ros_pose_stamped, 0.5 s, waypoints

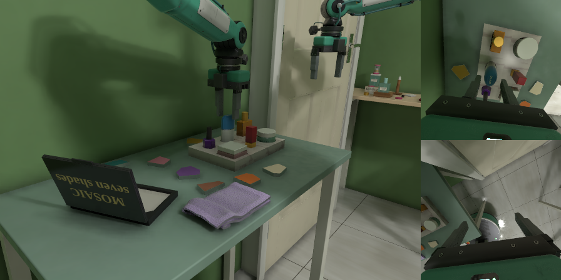R 581 -253 195, 0 0 -100, 0 -100 0, 110. L 584 142 107, 0 -1 -100, -95 -30 0, 45. Camera -117 626 304, 81 -50 -31, -52 -85 1
right_pose: {position: {x: 0.5809, y: -0.2529, z: 0.1955}, orientation: {x: 1.000, y: 0.000, z: -0.001, w: 0.000}}
right_gripper: {position: 0.1100}
left_pose: {position: {x: 0.5843, y: 0.1417, z: 0.1067}, orientation: {x: 0.806, y: -0.592, z: 0.005, w: 0.003}}
left_gripper: {position: 0.0454}

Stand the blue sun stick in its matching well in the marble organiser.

right_pose: {position: {x: 0.5807, y: -0.2521, z: 0.1957}, orientation: {x: 1.000, y: 0.000, z: -0.001, w: 0.000}}
left_pose: {position: {x: 0.5397, y: 0.2011, z: 0.1679}, orientation: {x: 0.806, y: -0.592, z: 0.004, w: 0.004}}
